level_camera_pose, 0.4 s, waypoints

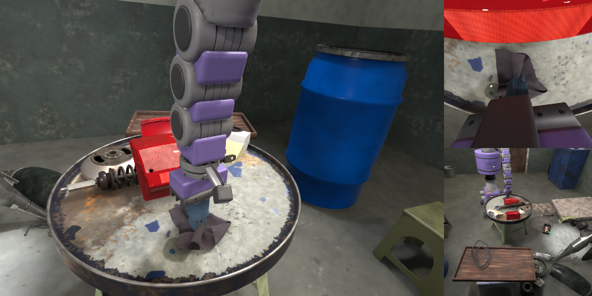R -21 357 366, 0 100 0, 78 0 62, 3. Base. Camera 870, 4 46 89, 100 -8 0
R495589341500600500578500562003 B500500500

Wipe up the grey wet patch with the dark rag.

R478589333500600500578500562005
